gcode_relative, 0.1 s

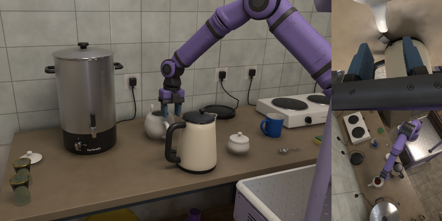R 771 332 155, -6 4 -100, 6 -100 -4, 48. Camera -310 763 611, 87 -33 -36, -35 -94 2

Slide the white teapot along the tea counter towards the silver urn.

G91 G1 X0.7 Y0.3 Z-3.0 A-0.7 B-0.6 C-0.8 S48.0
